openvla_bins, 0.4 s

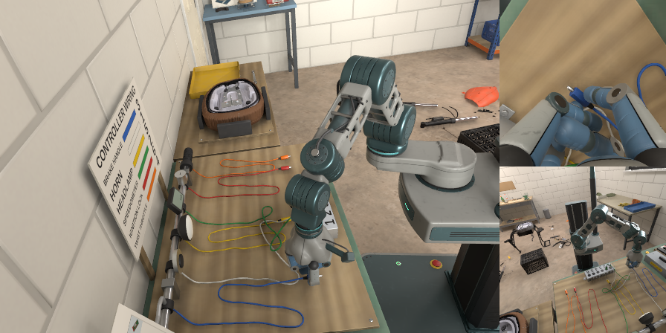R 148 262 872, 12 79 60, -99 14 3, 0, tips 0 18 133, 15 0 160, 0 -20 97, -13 0 159. Base. Camera 790, -12 -79 -60

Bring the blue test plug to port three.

128 126 126 128 128 128 0 128 128 128 128 128 128 128 128 128 128 128 128 128 128 128
